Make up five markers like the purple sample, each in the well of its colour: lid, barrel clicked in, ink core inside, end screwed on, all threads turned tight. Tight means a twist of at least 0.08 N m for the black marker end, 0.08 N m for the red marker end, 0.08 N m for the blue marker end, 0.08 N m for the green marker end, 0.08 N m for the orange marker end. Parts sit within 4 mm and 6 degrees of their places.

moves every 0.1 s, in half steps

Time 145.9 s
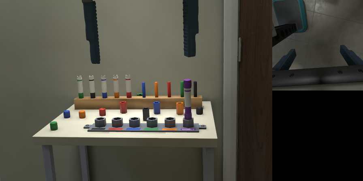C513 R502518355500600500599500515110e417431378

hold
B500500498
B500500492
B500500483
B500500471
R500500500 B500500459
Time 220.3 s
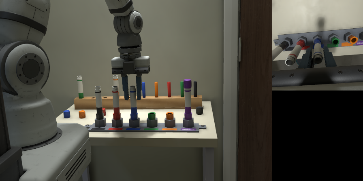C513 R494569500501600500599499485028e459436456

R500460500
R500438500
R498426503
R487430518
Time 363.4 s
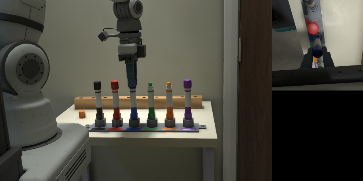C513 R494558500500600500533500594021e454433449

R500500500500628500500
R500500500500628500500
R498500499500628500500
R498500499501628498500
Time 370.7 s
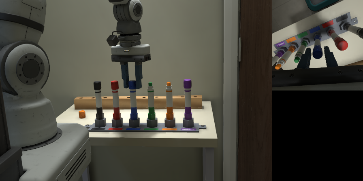C513 R494560500501600500411500545032e454434450

R500496500500498500500
R500480500500478500500
R499460502500456500500
R493432500500432500500
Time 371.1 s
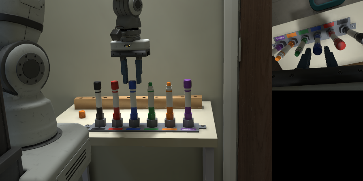C513 R494554500501600500404500526032e453433448

R481414500500416500505
R451426503500406500500
R420454508500404500500
R398492510497404501500
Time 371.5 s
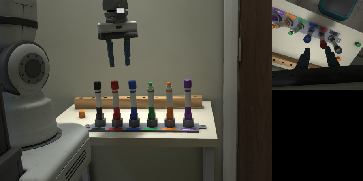C513 R483542501501600501407501463037e443430438

R389518509497406501500
R388540507499406502500
R392552509501406503500
R394560508501406503500
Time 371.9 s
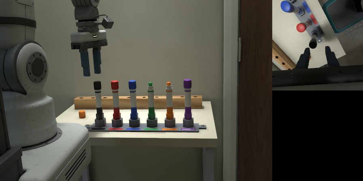C513 R461550502501600500449500414037e439429437

R396564509500406500500
R400570507500404500500
R404574507499404502500
R409578508499406502500
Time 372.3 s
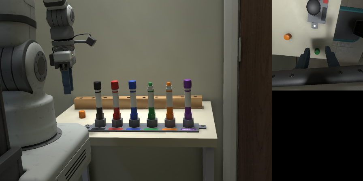C513 R442563504501600500512500401037e437431446

R416578507501408503500
R432574503501412503500
R451564503501422503500
R471548501499442502500
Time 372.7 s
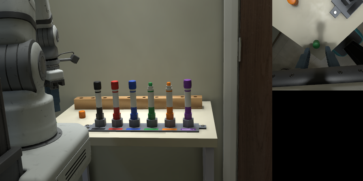C513 R429577505500600500564500424037e432435462

R486532501500462500500
R496516500500480500500
hold
hold
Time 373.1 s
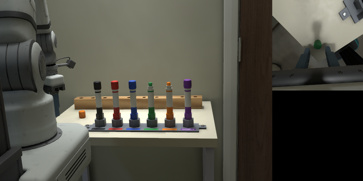C513 R428580505501600500574500432037e431437466

hold
R500510500
R501522498
R500536500
R500540500
